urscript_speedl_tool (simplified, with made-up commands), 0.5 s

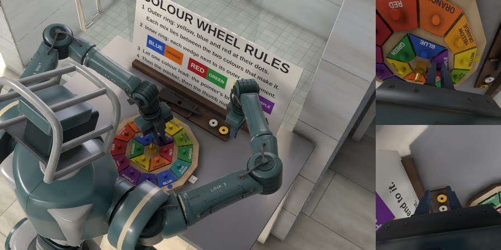R 210 1335 872, 0 100 0, -57 0 -82, 38. L -40 1359 848, 19 97 -12, 81 -9 58, 12. Base. Camera 1401, 3 83 55, 100 -4 0

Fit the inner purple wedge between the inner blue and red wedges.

right: speedl(in_tool([0.000, 0.000, 0.000, 0.00, 0.00, 0.00]), a=5)
right: rq_move(168)
left: speedl(in_tool([0.002, -0.002, 0.008, 0.14, -0.05, -0.04]), a=5)
left: rq_move(237)
set_base([0.000, 0.000, 0.000])
